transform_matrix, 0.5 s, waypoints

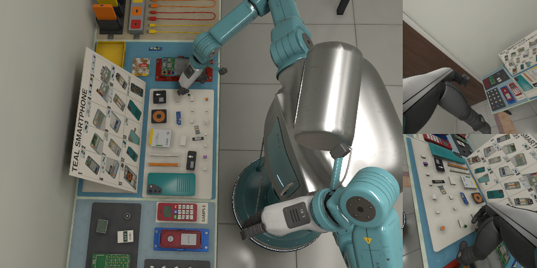R 303 -385 868, -19 -5 -98, 94 28 -19, 31, tips 16 14 111, 16 78 109, 6 43 74. L 256 198 1483, 0 0 -100, -100 0 0, 96, tips 15 12 123, 21 -106 124, 4 -106 125. Base. Camera 387 268 2296, -4 -32 -95, -97 24 -4
right matrix: -0.287 0.940 -0.186 0.303 0.958 0.284 -0.046 -0.385 0.009 -0.191 -0.981 0.868; gripper: 0.031; thumb: 0.016 0.014 0.111; index: 0.016 0.078 0.109; middle: 0.006 0.043 0.074
left matrix: 0.000 -1.000 -0.001 0.256 -1.000 0.000 -0.002 0.198 0.002 0.001 -1.000 1.483; gripper: 0.096; thumb: 0.015 0.012 0.123; index: 0.021 -0.106 0.124; middle: 0.004 -0.106 0.125
base: 0.000 0.000 0.000

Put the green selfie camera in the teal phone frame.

right matrix: -0.255 0.959 -0.123 0.317 0.965 0.260 0.023 -0.388 0.054 -0.113 -0.992 0.863; gripper: 0.007; thumb: 0.017 0.029 0.106; index: 0.018 0.060 0.108
